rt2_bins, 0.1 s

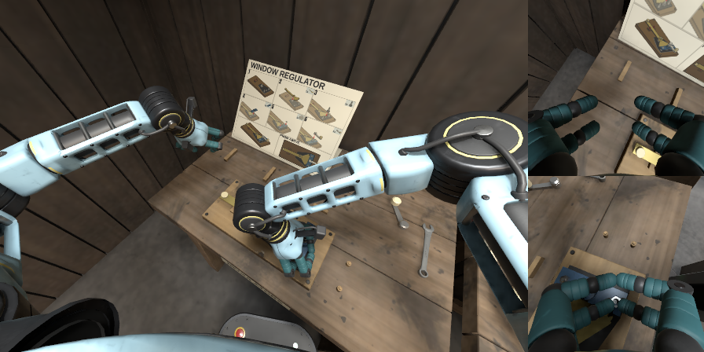R 302 -61 875, -1 -57 -82, -100 3 0, 0, tips 19 -6 108, 19 7 109, -19 9 110, -19 -10 110. L 561 267 945, 49 -4 -87, 6 -99 8, 40, tips 19 28 112, 19 -28 112, -19 -28 112, -19 28 112. Base. Camera 129 14 1369, 62 10 -77, 17 -99 0

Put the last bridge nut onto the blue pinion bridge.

0 128 128 127 130 128 127 255 128 128 128 128 128 128 128 128 128 128 128 128 128 128 128 128 128 128 164 128 128 128 128 128 128 128 128 128 128 128 128 128 128 128
